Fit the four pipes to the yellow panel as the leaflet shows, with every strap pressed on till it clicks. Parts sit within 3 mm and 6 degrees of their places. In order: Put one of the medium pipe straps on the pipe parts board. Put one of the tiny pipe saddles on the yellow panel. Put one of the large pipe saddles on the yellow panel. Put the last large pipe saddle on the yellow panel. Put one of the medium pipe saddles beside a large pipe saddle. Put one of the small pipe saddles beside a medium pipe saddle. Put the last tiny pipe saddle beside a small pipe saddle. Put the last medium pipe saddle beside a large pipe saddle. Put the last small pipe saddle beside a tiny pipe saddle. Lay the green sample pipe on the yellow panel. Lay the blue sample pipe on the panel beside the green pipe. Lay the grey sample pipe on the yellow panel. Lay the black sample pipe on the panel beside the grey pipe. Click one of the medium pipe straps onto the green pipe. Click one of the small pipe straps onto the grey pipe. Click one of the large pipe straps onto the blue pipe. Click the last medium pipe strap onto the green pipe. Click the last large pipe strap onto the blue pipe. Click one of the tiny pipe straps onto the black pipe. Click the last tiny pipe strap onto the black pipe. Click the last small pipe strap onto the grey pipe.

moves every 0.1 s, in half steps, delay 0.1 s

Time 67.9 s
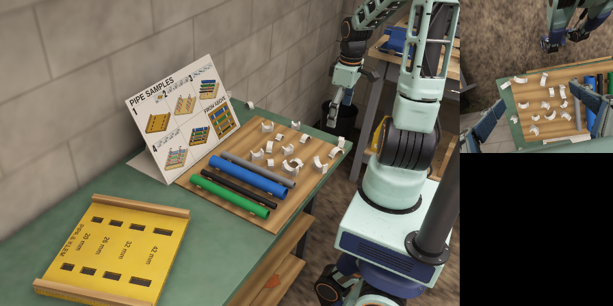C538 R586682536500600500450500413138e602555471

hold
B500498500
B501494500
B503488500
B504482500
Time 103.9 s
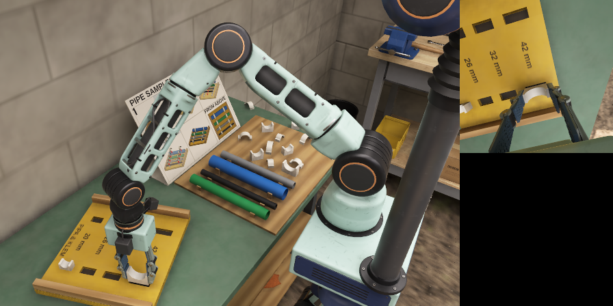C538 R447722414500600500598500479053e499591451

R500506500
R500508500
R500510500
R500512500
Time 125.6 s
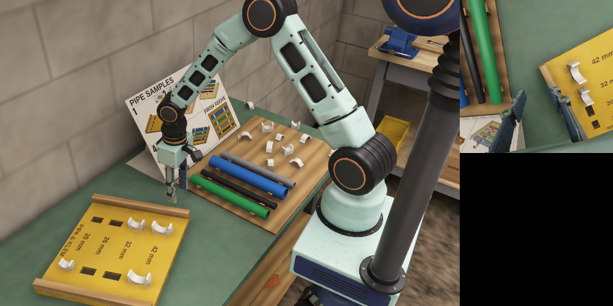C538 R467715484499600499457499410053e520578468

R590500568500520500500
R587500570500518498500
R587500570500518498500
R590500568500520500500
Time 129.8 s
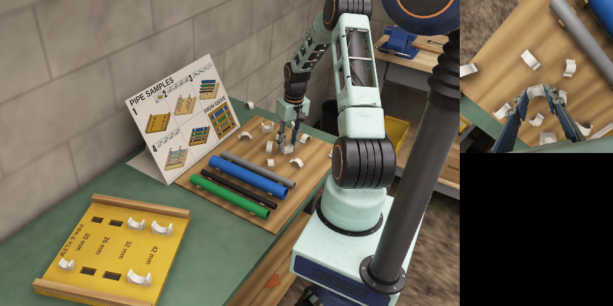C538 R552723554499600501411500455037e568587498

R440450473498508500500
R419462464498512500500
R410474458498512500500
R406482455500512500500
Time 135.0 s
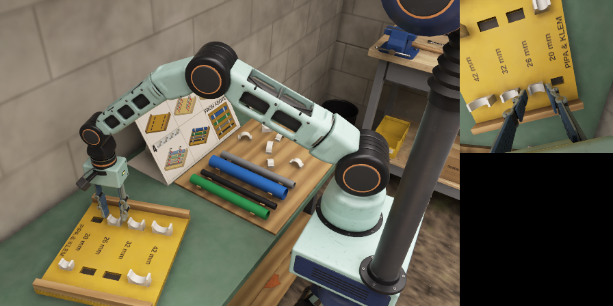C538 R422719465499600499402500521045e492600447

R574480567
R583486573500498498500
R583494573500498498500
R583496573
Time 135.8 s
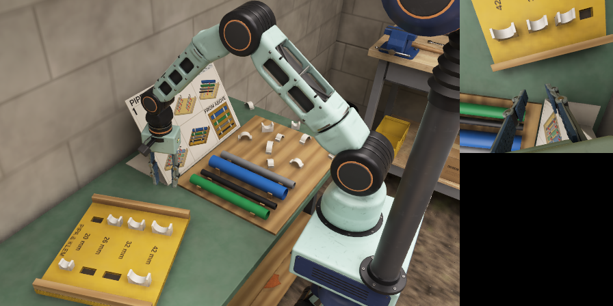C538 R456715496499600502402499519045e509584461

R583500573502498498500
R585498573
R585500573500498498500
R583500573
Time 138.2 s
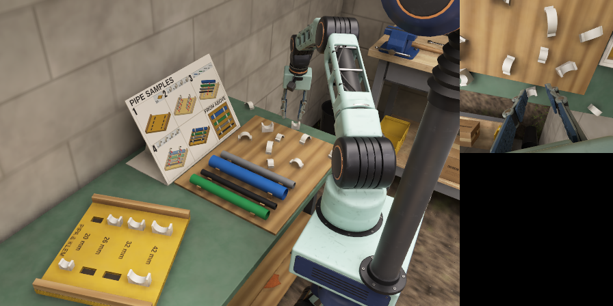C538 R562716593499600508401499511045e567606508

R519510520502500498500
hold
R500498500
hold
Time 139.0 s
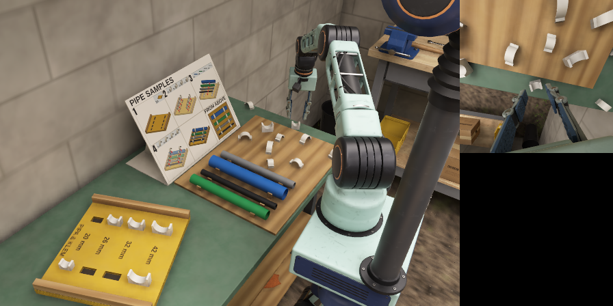C538 R566720596500600509401499511045e570612511

R500538502
R500530500
R500522498
R500510500
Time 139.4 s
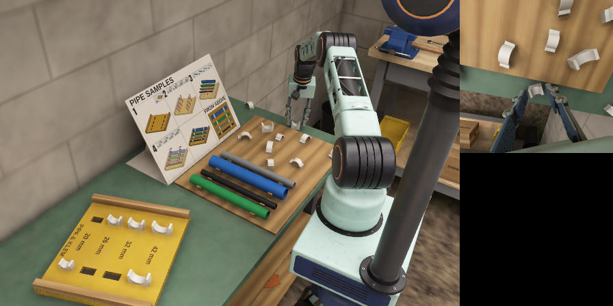C538 R566727597500600508401499512045e569618512

hold
hold
R500500500500500500477
hold
hold
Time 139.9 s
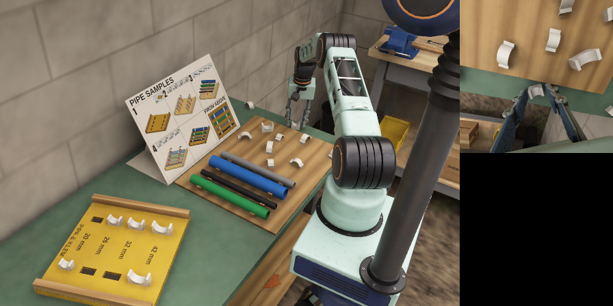C538 R566728597500600509401499512043e569618512

hold
hold
hold
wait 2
R498478498
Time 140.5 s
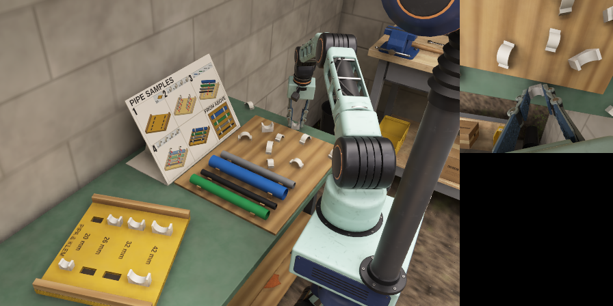C538 R566728597500600509401499512031e569618512

R493454493
R471438479
R448440461
R428452445
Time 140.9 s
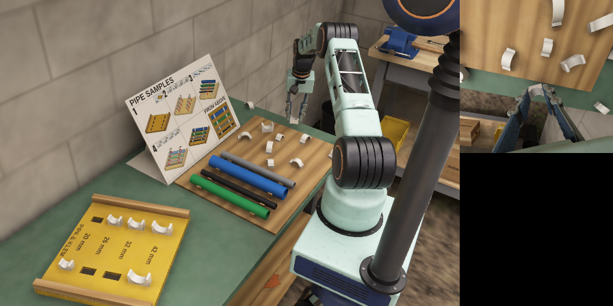C538 R561718593500600509401499512031e568610510

R420466435498502500500e465430466
R415478430
R415484430
R415492430498502500500
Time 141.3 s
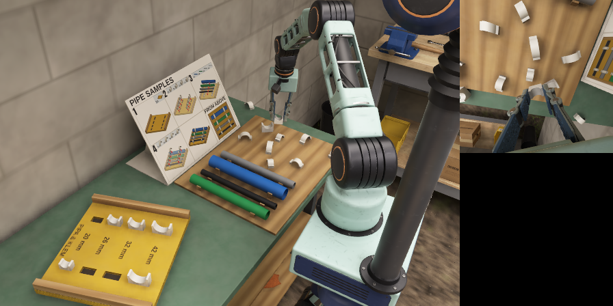C538 R544711579500600509401499513031e560594502

R412494432
R414498432
R413498430500502502500
R414500432
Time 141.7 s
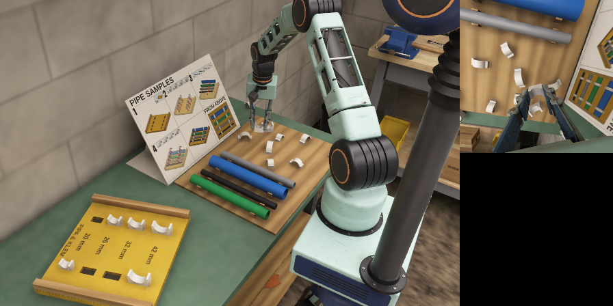C538 R525710564501600509401500514031e549586494

R412500432
R411500430498502500500
R411500430
R412500432
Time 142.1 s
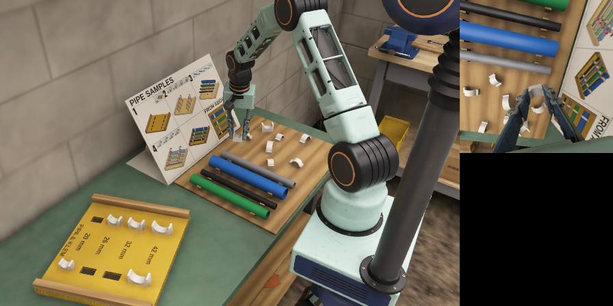C538 R506710548501600509401499516031e539581486

R414500432
R413500430498502502500e459496467
R411500428e459500467
R412500432500502500500e457502464
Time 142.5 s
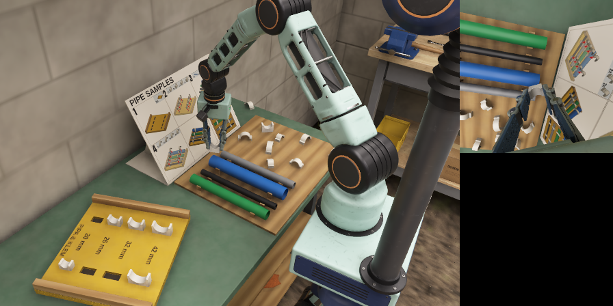C538 R488710532501600508401499517031e528580478

R410498432e455504464
R412500432
R414500432
R415500430500502502500
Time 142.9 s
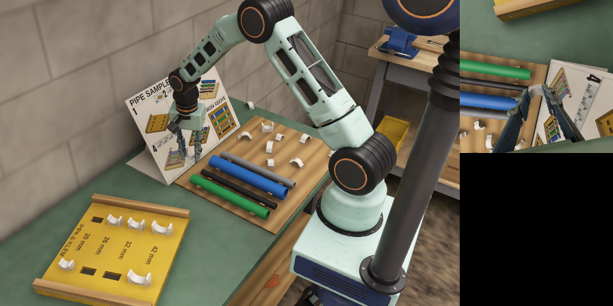C538 R469710517501600508402500517031e518581470

R413500430
R412500432
R412502432500502500500
R412502432
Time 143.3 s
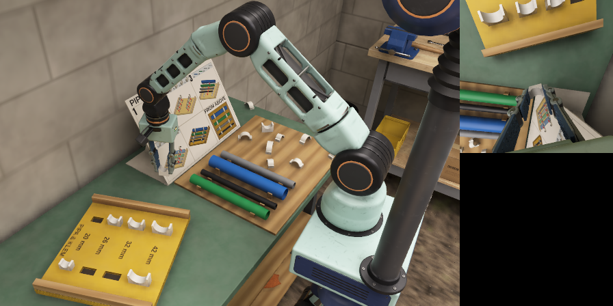C538 R450710502501600508402500519031e509584462

R413502430
R411502430500502502500
R413506430
R413510430
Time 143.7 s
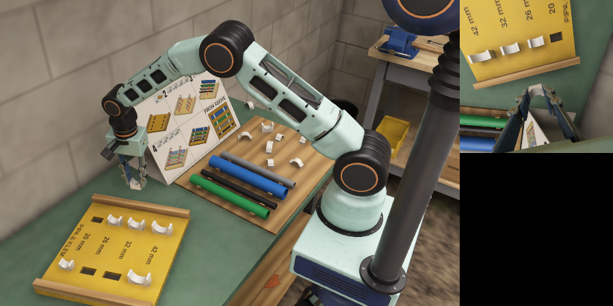C538 R431711486501600508402500520031e499591453

R414514432
R418520435
R427528443500502502500
R448534459
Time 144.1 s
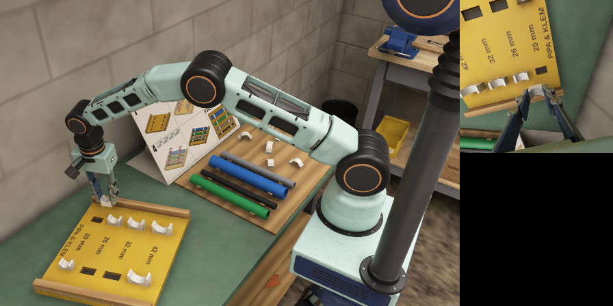C538 R413714471502600508402500521031e489604445

R468536474
R486524489
hold
hold
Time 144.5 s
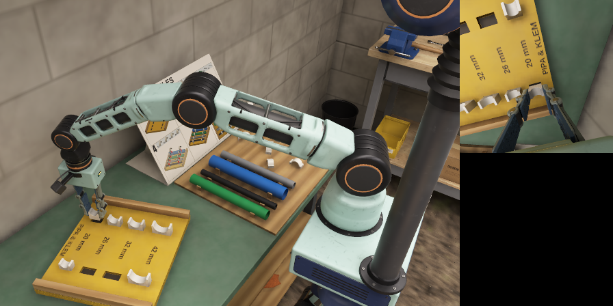C538 R407720466501600508402500521031e485615442

hold
hold
R500506500
R500514502500500498500
R500514502
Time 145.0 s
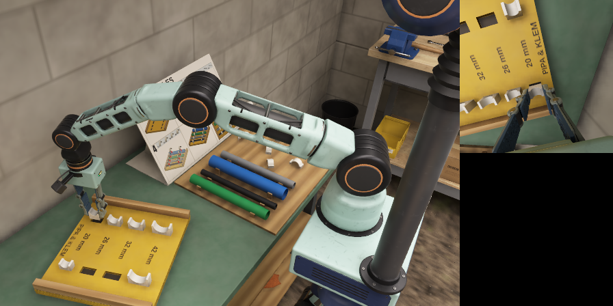C538 R408721467501600507402499521031e485615443

R500508500
R500504500
R500508500
R500512500
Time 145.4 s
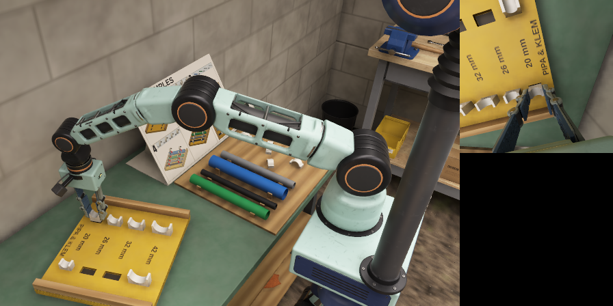C538 R408723467502600508402500521031e484617443

R500514500
hold
hold
hold
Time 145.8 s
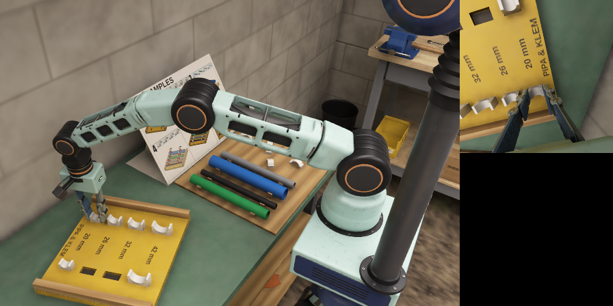C538 R407725467502600508402500521031e484619443

R500504500500500500514
R500504500500500500508
hold
hold
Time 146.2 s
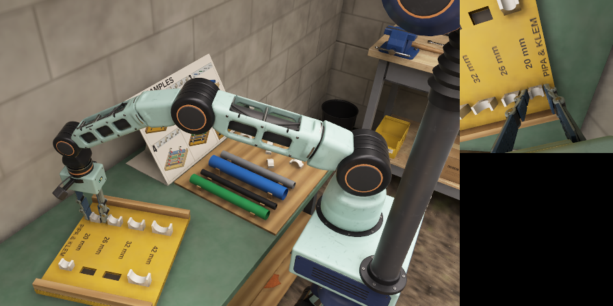C538 R407725467502600508402500521039e484619443

R500486500
R502466502
R518454513e518452513
R549460533498498500500
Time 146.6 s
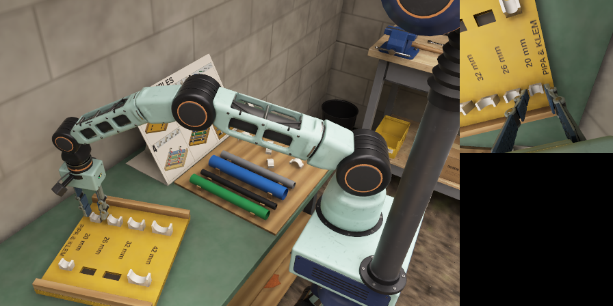C538 R408721467502600508402500521039e484616443

R575474549498494500500
R586482557498494500500
R589488560498494500519
R588494564498494500500
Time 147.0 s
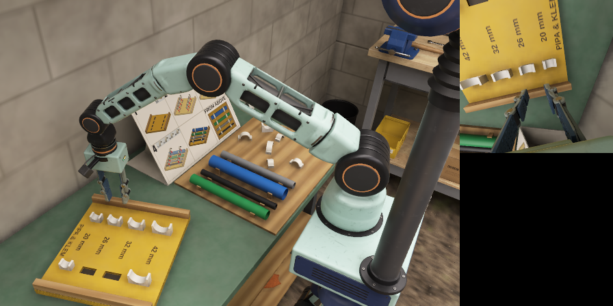C538 R424715478501600507402499518039e492600449

R588496564498494500500
R588498564498494498500
R588498566498494498500
R584500565498494498500
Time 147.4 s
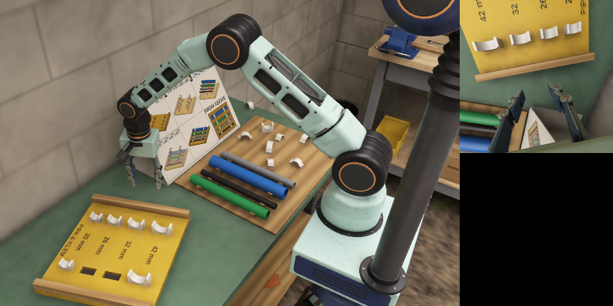C538 R443715492500600506401499513058e502589457

R586500568498496500500
R584500567498494500500
R584500567
R583500569500494498500
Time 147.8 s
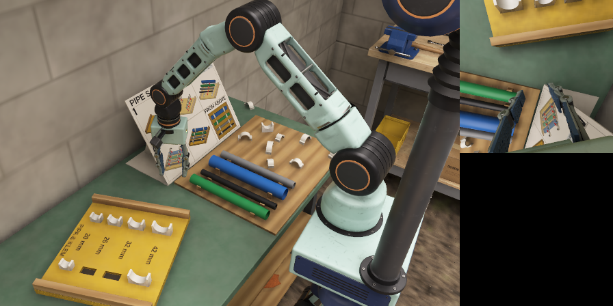C538 R461715507499600504400499508058e512584466

R581500571500494500500
R583500573498494500500e552498550
R583500573498494500500
R579500570498494500500
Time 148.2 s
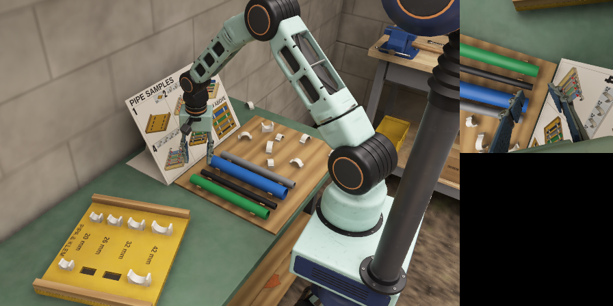C538 R478715523499600504400499504058e522583476

R579500572498494498500
R578500576498494498500
R578502576500494500500
R576500576500494500500
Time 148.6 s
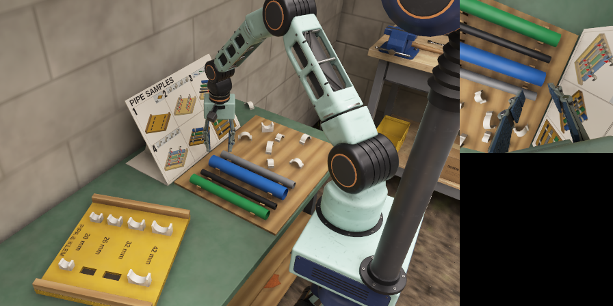C538 R495715540500600502400500499058e533584485

R576500578500494500500
R574500578498494500500
R574502578498494500500
R574502580500494500500
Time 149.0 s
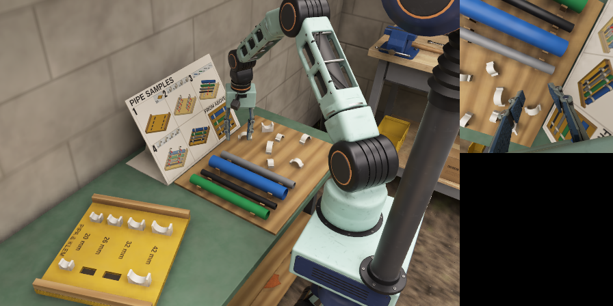C538 R511715557499600501400499494058e543589494

R571502581500494500500e544540538
R569502583500494500500e542548540
R567506581500496498500e538554537
R562508574500496498500e531558532
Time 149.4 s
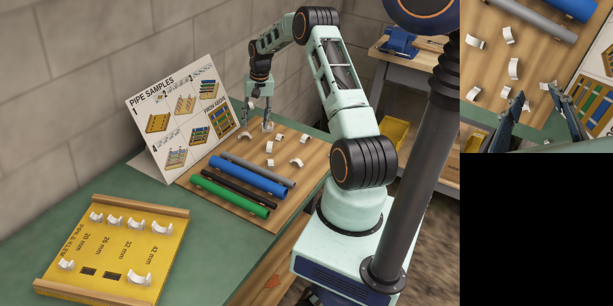C538 R527715575499600500401499490058e552598503

R552508562500496500500
R540512550500496500500
R523512532
R508506514
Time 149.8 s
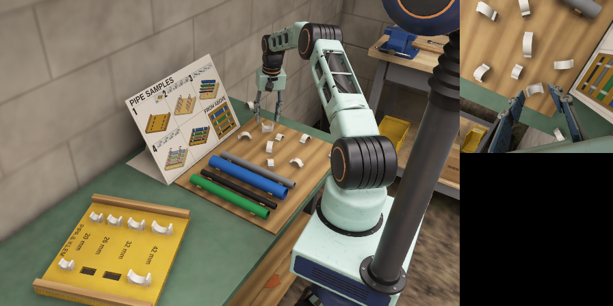C538 R537717587499600499401499487058e558611509

hold
hold
R500512500
R500526500
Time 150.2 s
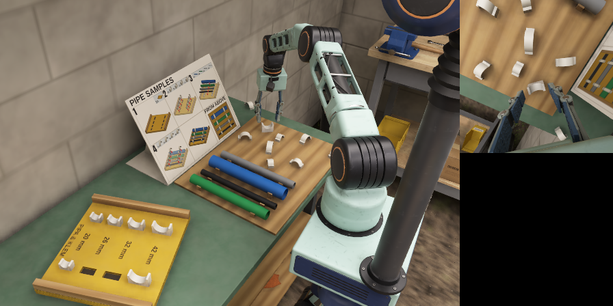C538 R538718588499600500401499487058e558613510

R500534500
R498530502
R498524500
R500518500
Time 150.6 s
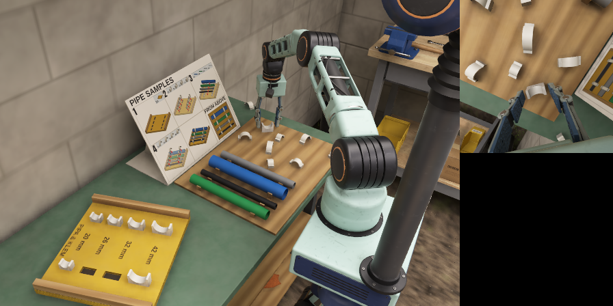C538 R537724588499600499401499487058e557617511

hold
R500502500
R500500500500500500476
hold
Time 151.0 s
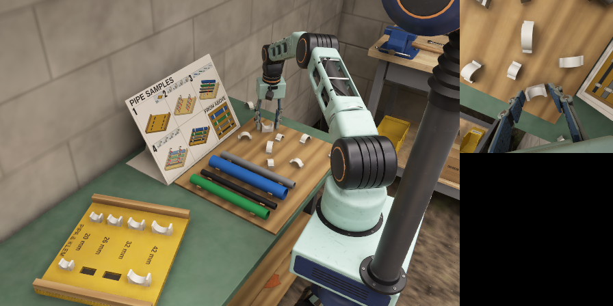C538 R537726588499600500401499487058e557618512

hold
hold
hold
hold
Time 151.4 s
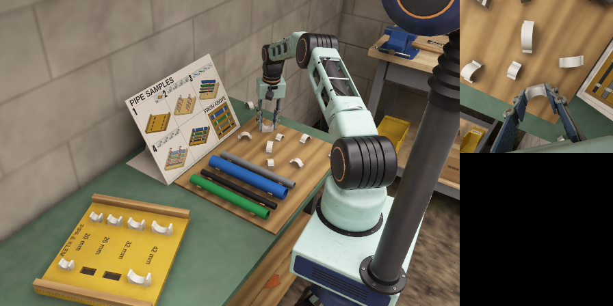C538 R538726589499600500401499487043e557618512

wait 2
R499478496
R493456491
R479442468502502500500
R461448443500504500500
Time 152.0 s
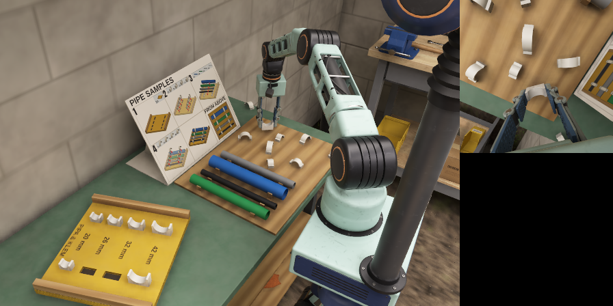C538 R537721588499600500401499487043e557614510

R448458424498504500500
R444472415498504500500
R442482411498506500500
R441488409498506500500
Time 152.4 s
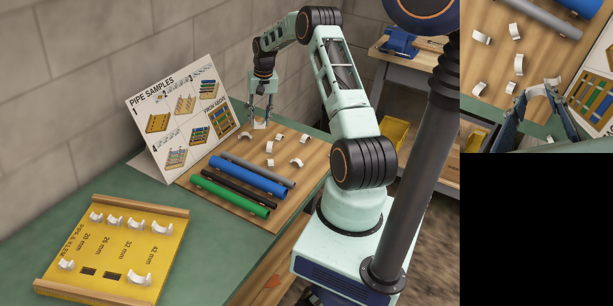C538 R527713572499600501401499490043e553596502

R439492408498506500500
R439496408498506500500
R440498411498506502500
R440498411498504502500e474468463
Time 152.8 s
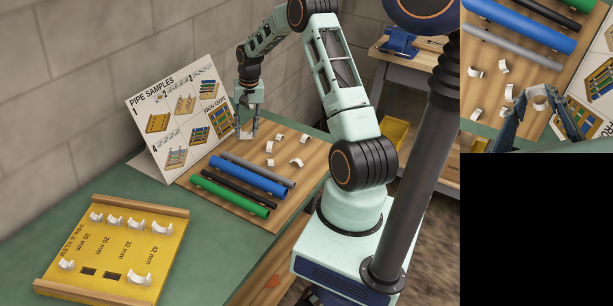C538 R514711552500600501400500495043e545584492

R440498411498504500500e472472463
R438500410498506500500e466476460
R437500408500506500500e465478457
R439500408500504500500
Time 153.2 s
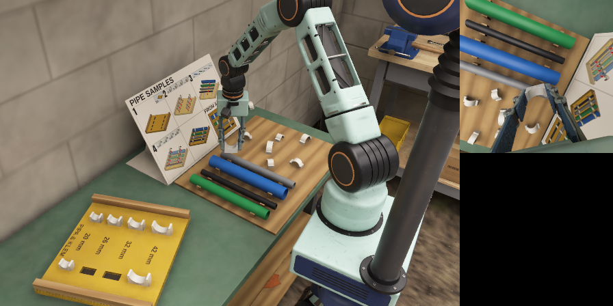C538 R501710532499600500400499499043e539578483

R439500408498504500500
R438500410498506500500
R440500411498506500500
R440500411500506502500
